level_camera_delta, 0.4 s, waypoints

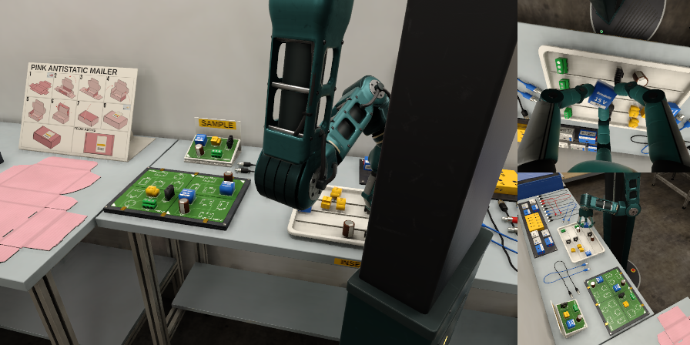R 275 439 645, 8 100 6, -80 3 60, 35, tips 0 -26 152, 23 13 152, -21 12 152. Base. Camera 534, 0 49 87, 100 1 0

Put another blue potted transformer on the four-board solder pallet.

R434495562532526492485t500509496i487493494m513493494 B500500500
